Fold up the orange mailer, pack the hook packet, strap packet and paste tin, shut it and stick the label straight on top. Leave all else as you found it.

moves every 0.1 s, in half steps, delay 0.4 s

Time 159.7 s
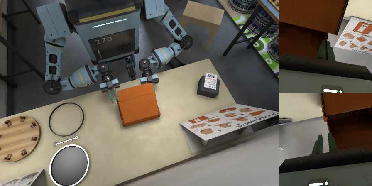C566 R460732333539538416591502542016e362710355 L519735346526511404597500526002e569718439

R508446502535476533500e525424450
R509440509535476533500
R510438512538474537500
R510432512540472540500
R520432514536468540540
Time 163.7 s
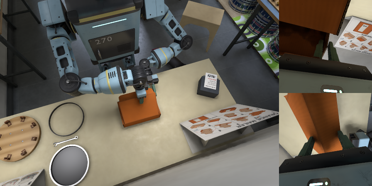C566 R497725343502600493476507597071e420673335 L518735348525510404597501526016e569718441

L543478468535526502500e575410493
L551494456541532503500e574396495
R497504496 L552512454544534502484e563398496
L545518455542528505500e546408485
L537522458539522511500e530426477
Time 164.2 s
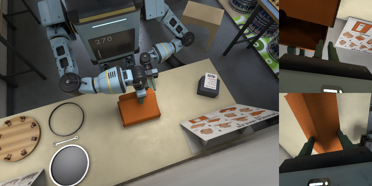C566 R497725343502600493476507597071e419673335 L520731354518520404598499518016e579708444

L531524460539518515500e520438470
L524522461539512520500e510450462
L514514462538506523500e504458457
L508510466537502525500
L507512468538500526500
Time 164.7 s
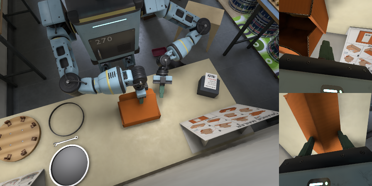C566 R497726343502600493476507597070e419674335 L532735342492555417600503492000e590686440

L508510466538500526500
L508508466539500529500e484498452
L508508466539500529500e476522454
L504508469539500529500e470532449
L503506468538500528500e466526443
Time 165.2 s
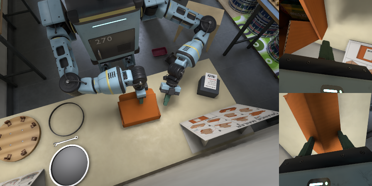C566 R497726343502600493476507597070e419673336 L535738332474576440596528494000e589677427

L502506470538500526500
L503504468538500526500
L499504466536500527500
L473514464531500522500
L444524461525500517500
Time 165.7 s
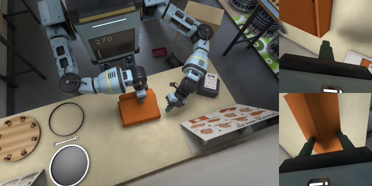C566 R497726343502600493476507597070e419674335 L537740323453582468585552508000e581683412

L419532466515500510500
L410536475
L420532489
L436524504e488510496
L459514520
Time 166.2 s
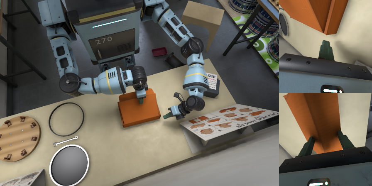C566 R497726343502600493476507597070e419674335 L529743314436576492573564524000e563687393

L476506530
L489504526
hold
hold
L498502504
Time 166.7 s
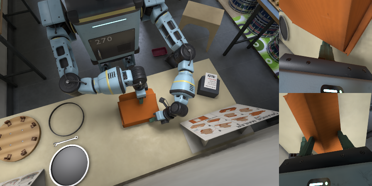C566 R497726343501600493476507597070e419674335 L512749314436576492573564525000e561690393

hold
R503506490
R504512482
R504518479
R503524481
R500530491
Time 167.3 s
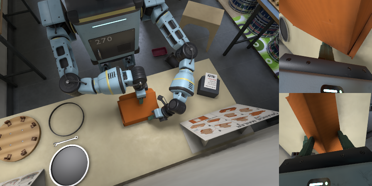C566 R497726343501600494476506597070e419674335 L511750316436576491573564525000e562691394

R499534502
R498534508494500499500
R496534512490500497500
R497532514484500496500
R496530512480500495500
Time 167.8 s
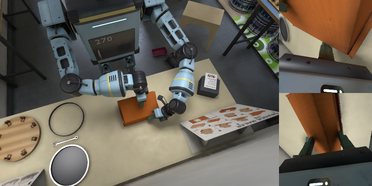C566 R497731340501600494476506597070e419677336 L511750316436576491573564525000e562691394

R497526514487500496500
R496522516494500499529e500504500
R494518526502500501500
R492514534508502502525
R494512530514500503500
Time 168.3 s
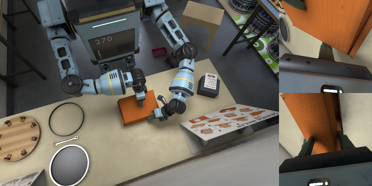C566 R497738342505598480476521595071e418680337 L511750316436576492573564525000e562691394

R495514524519500503500
R496516516522500504500
R498518513524500505500
R500518509521500506500
R499518506516500504500
